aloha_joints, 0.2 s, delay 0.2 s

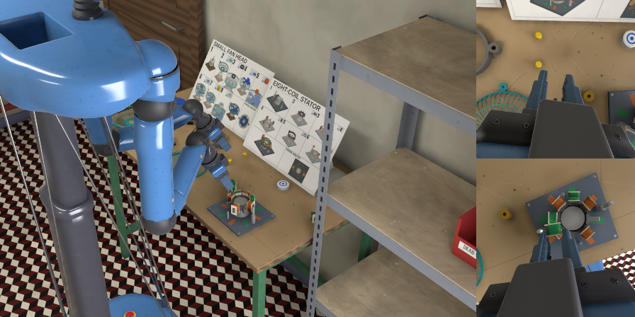R joints -34 -12 119 -19 -88 43, 410 -80 121, 45 -9 -89, -21 -98 0, 21. L joints -12 0 104 0 -71 0, 550 121 117, 54 -11 -83, -20 -98 0, 26. Torso joints 758. Base. Camera -591 -1430 1403, 50 65 -57, 79 -61 0
[-0.201, 0.008, 1.815, -0.003, -1.239, 0.003, 0.28, -0.596, -0.202, 2.077, -0.335, -1.531, 0.758, 0.23, 0.758, 0.000, 0.000, 0.000]

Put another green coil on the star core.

[-0.201, 0.009, 1.813, -0.003, -1.239, 0.002, 0.28, -0.749, -0.305, 2.078, -0.425, -1.565, 1.102, 0.00, 0.758, 0.000, 0.000, 0.000]
